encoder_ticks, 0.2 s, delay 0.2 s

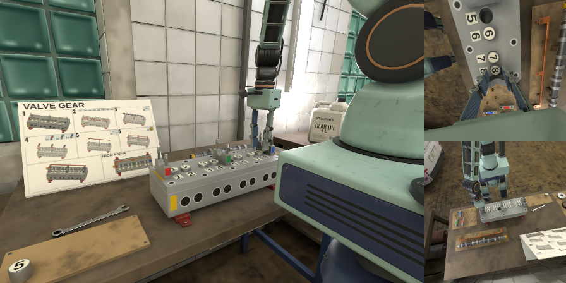R joints -2 30 -24 120 21 34 -133, 424 -130 961, 0 0 -100, 99 11 0, 37. Torso joints 440. Base. Camera -89 393 1159, 81 -52 -27, -53 -85 2
2028,2385,1779,3413,2285,2437,538,37,440,0,0,2048

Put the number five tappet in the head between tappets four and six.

1893,2272,1722,3436,2212,2519,677,40,439,0,0,2048
